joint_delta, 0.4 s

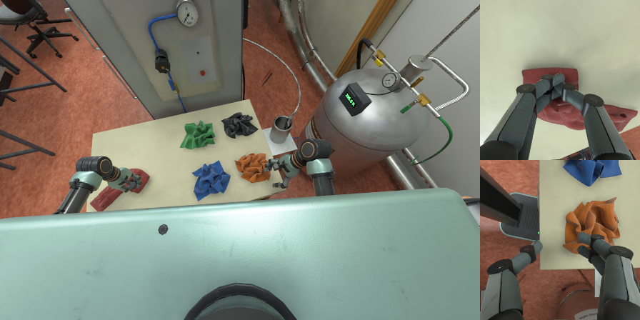R joints -15 5 119 31 -104 -6, 321 -155 892, -5 42 -90, 96 25 7, 55, tips 0 -36 145, 12 35 147, -12 36 147. L joints -14 43 93 42 -78 -30, 347 467 814, 0 0 -100, -85 53 0, 0, tips 0 0 145, 12 -1 146, -12 -2 146. Torso joints 822. Base. Head -4 66. Camera 111 -3 1560, 41 -3 -91, -7 -100 0

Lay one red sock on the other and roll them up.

R500500500500500500501t500500500i500501501m500499500 L518505481508496487500t500478485i500519490m500517491 B500500500
